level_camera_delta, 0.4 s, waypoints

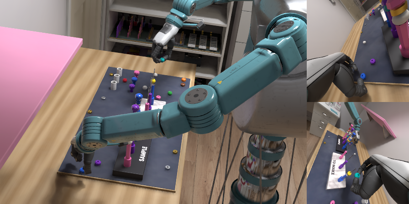R 103 757 1637, -3 100 -3, -69 -4 -73, 5, tips 18 32 107, 18 59 108, 7 45 64. L -115 909 1200, -2 100 3, 47 4 -88, 17, tips 17 -24 106, 17 -69 107, 6 -44 74. Base. Camera 939, 5 49 87, 99 -10 0

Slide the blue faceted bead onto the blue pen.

R473495413500506500496t500501499i501496498m500500500 L499500500500499500501t500500500i500500500m500500499 B500500500
